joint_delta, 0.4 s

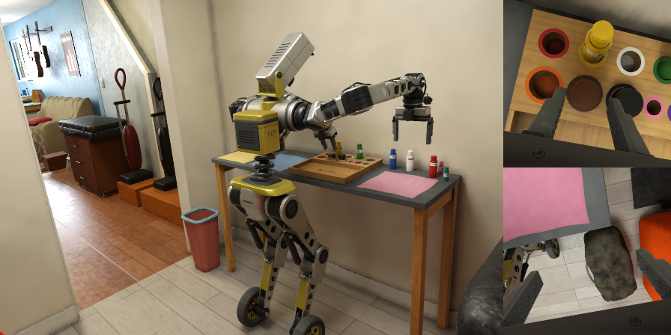R joints 59 124 -53 110 109 -93 -8, 207 -534 239, 0 0 -100, 0 -100 0, 110. L joints 100 11 -109 106 -111 74 -79, 436 -15 96, 42 0 -91, -1 -100 0, 49. Torso joints 381. Base. Camera -1152 -1114 598, 65 70 -29, 71 -70 -9

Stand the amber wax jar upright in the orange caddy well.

R500500500501500500500500 L508555490540491493493501 B500500500
